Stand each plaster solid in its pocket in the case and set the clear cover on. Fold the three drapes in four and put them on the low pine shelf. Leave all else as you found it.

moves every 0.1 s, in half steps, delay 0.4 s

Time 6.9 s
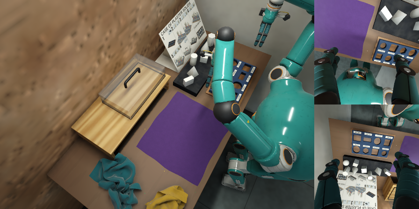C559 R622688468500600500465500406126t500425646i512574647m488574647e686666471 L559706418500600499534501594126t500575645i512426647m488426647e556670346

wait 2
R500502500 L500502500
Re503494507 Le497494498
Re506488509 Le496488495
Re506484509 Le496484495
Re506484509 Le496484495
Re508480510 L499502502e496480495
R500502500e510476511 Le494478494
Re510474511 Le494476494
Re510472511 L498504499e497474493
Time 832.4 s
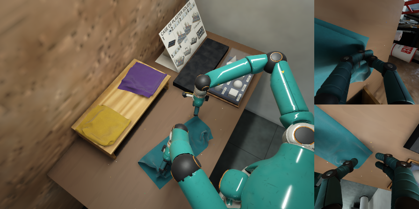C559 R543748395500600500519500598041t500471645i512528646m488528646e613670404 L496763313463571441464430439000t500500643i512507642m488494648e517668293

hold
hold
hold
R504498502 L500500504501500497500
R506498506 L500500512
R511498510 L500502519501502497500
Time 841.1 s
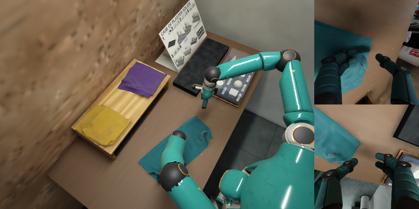C559 R554746404500600500521500598041t500471645i512528646m488528646e626668404 L497771311468580449459440431047t500530646i512467647m488466648e508673287

L501482497519506485500i500512499
L497482495519508485500i500509499m500506499
L494482494517508486500
L496484493517506486500
L496484493519506485500
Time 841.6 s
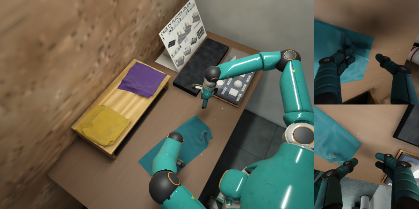C559 R554746404500600500522500598041t500471645i512528646m488528646e626668404 L497765312478591466451459423047t500530645i512465648m488467647e500663278

L494484494519508485500e477482448
L494484494519508485500
L496484493519508485500
L497488492516506488500
L497490495511504491500
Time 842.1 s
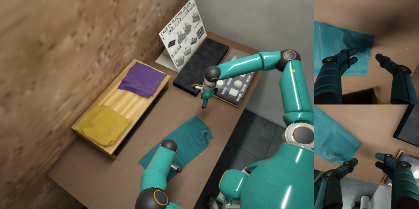C559 R554746404500600500521500598041t500471645i512528646m488528646e626668404 L497760311489598484442481421042t500530645i512471647m488471647e492656264

L496492498508504495500
hold
hold
hold
R490502488500504500500 L503502501501500497500
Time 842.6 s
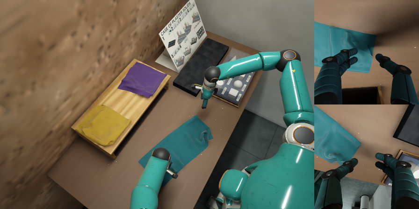C559 R554746404500600500521500598041t500471645i512528646m488528646e626668404 L496757310499600499436499423042t500530645i512471647m488471647e487654251

R478506473500508500500 L503504501502500496500
R465508460500510500500 L503506501505500497500
R454510451500514500500 L506506501508500495500
R451512446500516500500 L507506503508500495500
R452512443500516500500e440506495 L506506501508502495500
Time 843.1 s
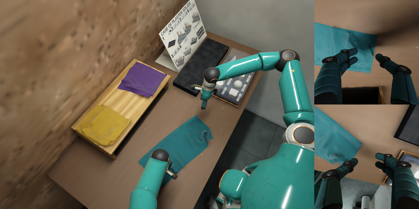C559 R552746402500600500524500597041t500471645i512528646m488528646e625668404 L496757310501600501435501424042t500530645i512471647m488471647e486654249

R453510445500518500500 L507506503508502495500
R453510445500518500500 L506506501508502495500
R453512445500516500500 L507506503508502495500
R451512446500516500500 L507506503508500495500
R451512446498516501500 L506506501508500495500
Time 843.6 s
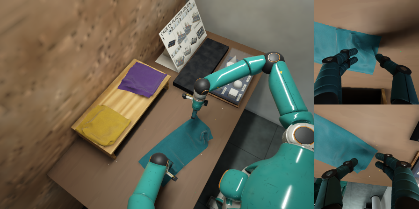C559 R540749388500600500537500593041t500471645i512528646m488528646e611671404 L498758311505600508435510424042t500530645i512471647m488471647e484656246

R451510446498516501500 L506506501508502495500
R452510443500516500500 L506506501508502495500
R452512443500518500500 L506508501508500495500
R451514446500518500500e440508469 L504508502510500494500
R452516447500516500500 L504510502510502494500
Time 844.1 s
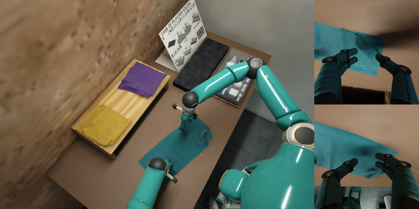C559 R526753373500600500551500586041t500471645i512528646m488528646e594675400 L500760312510598516435519426042t500530645i512471647m488471647e483658242

R457528451500516500500 L506514501512502492500
R463544460500518500500 L508520505515502493500
R469558470500518500500 L506526506518504491500
R475562480502514499500 L504530507518504491500
R484554486502510499500 L502526503515504493500
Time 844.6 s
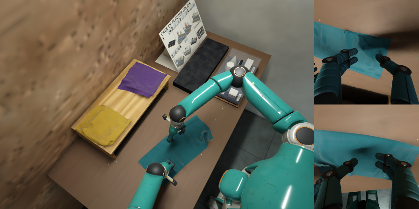C559 R513756358501600501565499576041t500471645i512528646m488528646e577678392 L501762312516596525436529429042t500530645i512471647m488471647e481662238

R489538490500508500500 L501518502511502495500
R495520496 L501510502507500496500
R499506498500502500500
hold
hold
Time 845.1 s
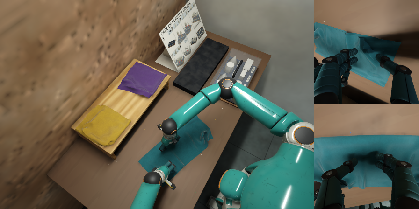C559 R506771352502600502574497567041t500470645i512528646m488528646e567688384 L503769314524589537436544437042t500530645i512471647m488471647e478671233

hold
R500502500
R500504500
R500504500
R500504500
R500504500
R500506500
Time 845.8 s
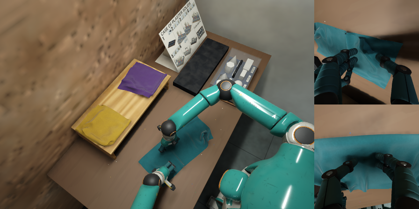C559 R505773351502600502576497565041t500470645i512528646m488528646e566689383 L503770314525588539437546437042t500530645i512471647m488471647e478673231

hold
hold
hold
L498502501
R500502500 L499506503
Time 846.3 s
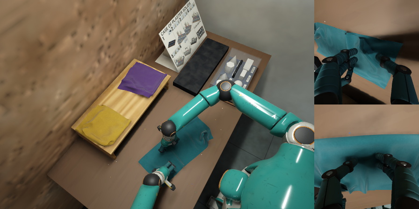C559 R505774351502600502576497565041t500470645i512528646m488528646e566690382 L503770314525588539437546437042t500530645i512471647m488471647e478673231

R500504500 L499508503
L498510504
R500502500 L499508503
R500504500 L501504502
Ri500501500 L498502501
L498504501
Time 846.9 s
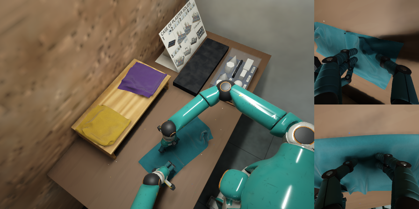C559 R505775351502600502576497566041t500470645i512528646m488528646e566691382 L503771315525588539437546437042t500530645i512471647m488471647e478674232

L499502498
R501506502t500499501 L500502493
L499502491
R501504502t500498501i500501501m500501501 L498502489
L500502488
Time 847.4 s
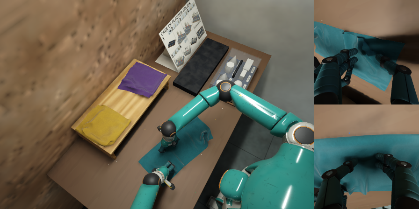C559 R505775351502600502575497566041t500471645i512529646m488529646e566691382 L503772315526588539437546437042t500530645i512471647m488471647e478675233

L501502490
L501502490
R500504500m500501500 L498502489
L498502489t500502501
L498502489
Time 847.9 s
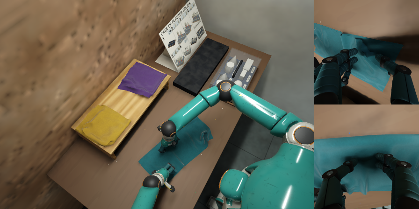C559 R505775351502600501575498566041t500470646i512529647m488529647e566691382 L503773313525588539437546437041t500529645i512471647m488471647e478675231

L500500493t500503501
Lt500504501
Rt500498500 L500502500
Lt500504500
Lt500505500
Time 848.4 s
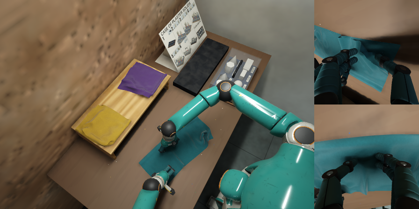C559 R505775351502600502575497566042t500470646i512529647m488529647e566691382 L502773310525588539437546437040t500528645i512471647m488471647e478675228

hold
Lt500505501
L500502496
L499502491t500505501
L498502489
Rt500500501i500502500 L498502489
L498502489500500500500
L498502489
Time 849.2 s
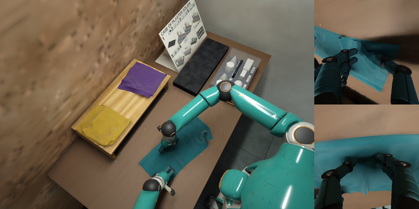C559 R505775351502600502575497566043t500469645i512529647m488529647e566691382 L503773309525588539437546438042t500530645i512471647m488471647e478674228

L500502488t500504501
L500502488
Rt500500499 L497502488
Ri500500499 L497502488
L498502489
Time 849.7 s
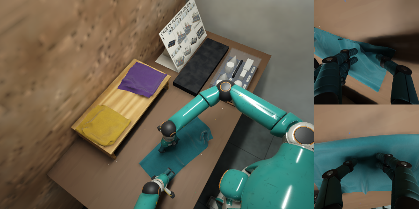C559 R505775351502600501575498566043t500470646i512530647m488529647e566691382 L502772307525588539437546438042t500530645i512471647m488471647e478674225

L500502488
Ri500500501 L499502491
Ri500501501m500499500 Lt500503501
R501504502t500504499i500498500m500497499
R501506502t500507499i500496499m500495499
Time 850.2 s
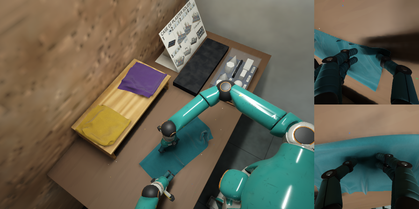C559 R505775351502600501575498566043t500469645i512529646m488529647e566691382 L502772304525588539437546438043t500531645i512471647m488471647e478673223

Rt500506499
Rt500503500
hold
Rt500500501i500500501m500499501
Rm500500501
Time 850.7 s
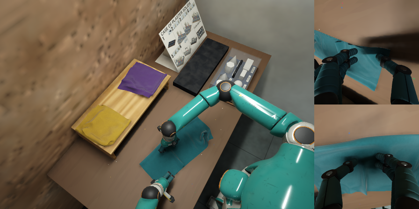C559 R505775351502600502575497566038t500472644i512528646m488527646e566691382 L502772303525588539437546438043t500531646i512471647m488471647e478673222

R503496501500500500500t500499501 L500496500t500503501
R503484501499500503500 L500484500498500501500
R510470505m500499500 L502474511t500502500
R531462511t500496500i500502500m500504500 L507472526498500504500t500499499
R548468517502500499500 L513480539t500497499
R558478520505498497500i500502500 L511490547497500502500
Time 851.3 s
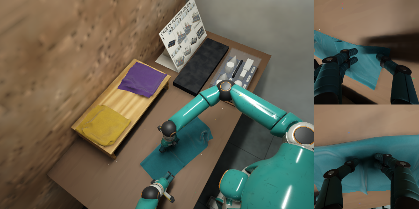C559 R506774351502600501575498566035t500474645i512526646m488525646e566691383 L502772302525589539437546437044t500532646i512471647m488471647e478673221

R563486521506498494500 L512496552497500502500
R563486521504500495500 L512496552497500502500
R562486522505500497500 L512494552497500502500
R563486521507498496500 L513496551497500502500
R563488521506498494500 L515498550497500502500
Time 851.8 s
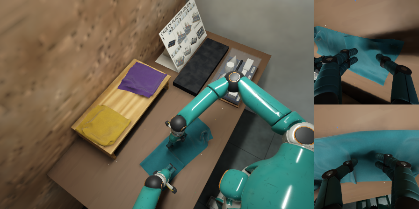C559 R517766355502600504575496566041t500470645i512528646m488528647e574684390 L504766311523590537435542436043t500531646i512471647m488471647e478669229

R563492521507500493500 L514502548497500502500
R565498520509500492500 L517504549497500502500
R564502519510498494500 L518506548497500502500
R564506519510498494500e531486511 L517508546497500502500
R565506520509498492500 L519510545497500502500
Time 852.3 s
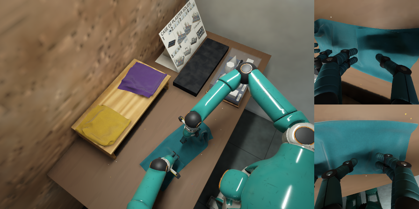C559 R534762361505599509574490566042t500470645i512529646m488529647e586679397 L508765325521592533435539435042t500530646i512471647m488471647e480669243

R564506519509500492500 L520510546497500502500
R566508517512500492500 L520510546
R555514515508498495500 L515516535498500501500
R534522509 L508522521
R517520504501500497500 L504518510
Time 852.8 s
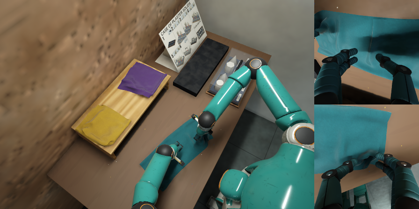C559 R552763367511598519572479566042t500470645i512529646m488529647e596675400 L512768338519593530434535434042t500530646i512471647m488471647e485672258

R504510500
L500502500
R500500500
hold
L500504500
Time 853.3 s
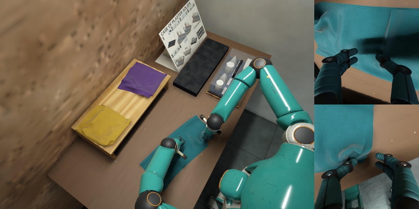C559 R563767370515596524571473565042t500470645i512529646m488529647e602677402 L515772345519594529433534433042t500530646i512471647m488471647e489677266

L500510500
L499510498
L499508498
L500506500
L500506500
hold
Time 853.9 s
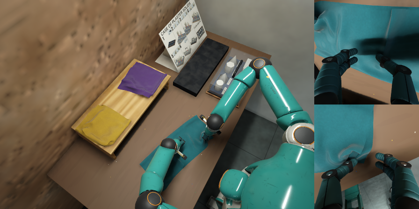C559 R563767369515596524571473565042t500470645i512529646m488529647e601677402 L515773345519594529433534433042t500530646i512471647m488471647e489678266

hold
Lt500502501
L503504501500500500500
Lt500503501
hold
L500506500t500503501
R498504501
R497510502 L500504500t500504501
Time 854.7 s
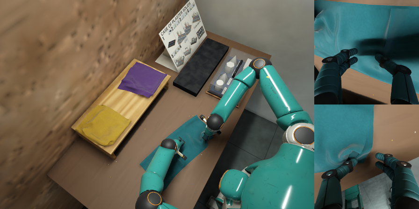C559 R563767369515596524571473565042t500470645i512529646m488529647e601677402 L515774345518594529433533433041t500529645i512471647m488471647e489678267

R497514502
R497514502
R497514502 Lt500504501
R498512501 L500504500
R500508500 Lt500505501
hold
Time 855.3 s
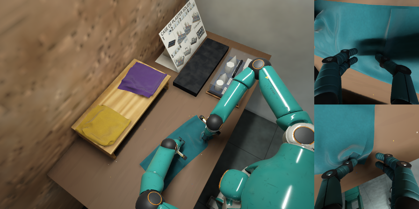C559 R563769370515596523571473565042t500470645i512529646m488529647e601678402 L515774345518594529433533433041t500529645i512471647m488471647e489678267

R500502500
R500502500
hold
hold
hold
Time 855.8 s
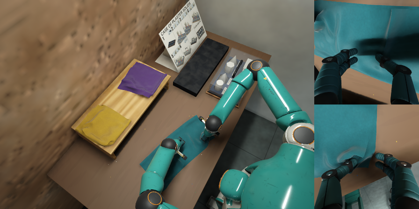C559 R562771370515596524571473565042t500470645i512529646m488529647e600680402 L515773345518594529433533433042t500530645i512471647m488471647e489678267

R500504500
R500506500
hold
R498502501
R498502501 Lt500505502
R500502500
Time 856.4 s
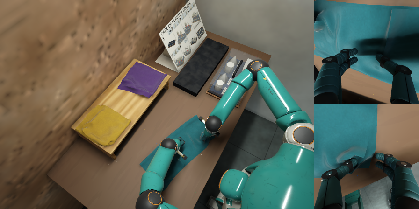C559 R562772370515596524571473565042t500470645i512529646m488529647e600680402 L515773345518594529433533433042t500530645i512471647m488471647e489678267

R504502502
R507502503 L499504498t500505501
R509502504
R511502502
R511502502
R509502504
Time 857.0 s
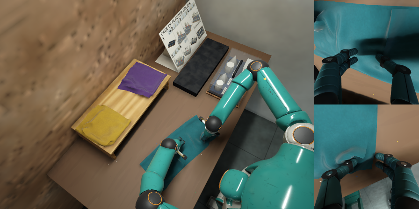C559 R563773370515596524571473565042t500470645i512529646m488529647e600681402 L515773345518594529433533433042t500530646i512471647m488471647e489678267

R510502505
R510502505 Lt500504500
R509502504
R509502504
R512502504t500501501
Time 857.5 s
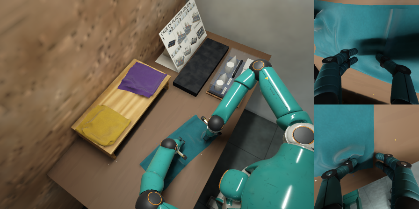C559 R565773371514596523571473565042t500470645i512529646m488529647e603681403 L515773345518594529433533433042t500530646i512471647m488471647e489678267

R512502504
R512502504
R512504504 L500506500
R512502504
R512502504 L499504498
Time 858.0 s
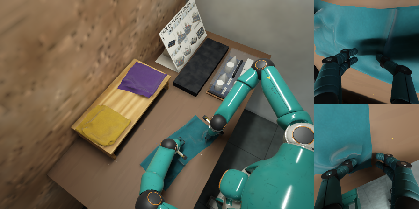C559 R568773372514596523571474565043t500469646i512529646m488529647e606680403 L515773345518594529433533433042t500530645i512471647m488471647e489678267

Rt500501499
hold
hold
hold
R501502502t500502500
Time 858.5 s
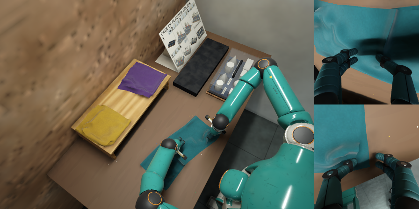C559 R571773372514596523571474565042t500469646i512529646m488529647e608680404 L515773345518594529433533433042t500530645i512471647m488471647e489678267

R505502504
R509502506
R510502505500500500500
R510502505
R512502507t500503499 L499506498
R510502505
R510502505
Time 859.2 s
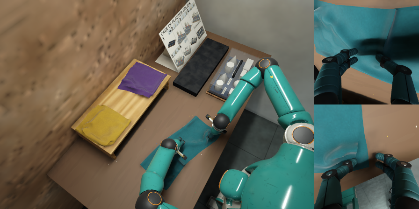C559 R572773373514596523571474565043t500469646i512529646m488529647e609679404 L516773345518594529433533433042t500530645i512471647m488471647e489678267

R508502505t500500501 L500504500
R508502505t500499501
R509502506
Lt500505502
R504502502
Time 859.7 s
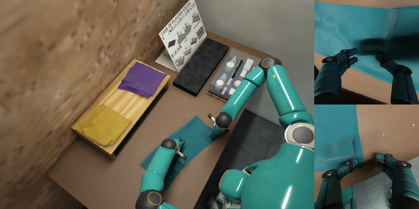C559 R575773375514596523571473565040t500471645i512529646m488529647e613679404 L515773345518594529433533433042t500530645i512471647m488471647e489678267

hold
Lt500504501
hold
hold
R501482502498500501500 L499484498498504501500
R499464503497500502500 L496464498496508505500
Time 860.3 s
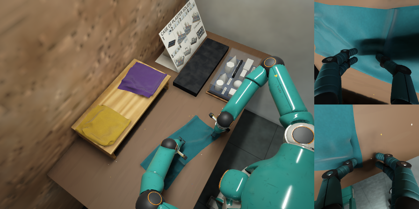C559 R576773375514596523571474565042t500470646i512529646m488529647e615678405 L516773345518594529433533433042t500530646i512471647m488471647e489678267

R489458502496500505500 L491454496498516511500t500500499
R481464500496498505500 L487460491495524515500t500497499
R477472501494496506500 L481466489494528516500
R473478503495496508500 L478472488495528518500
R473482503498496508500 L477474486496528517500
R472482501497494507500 L477474486495530518500t500499500
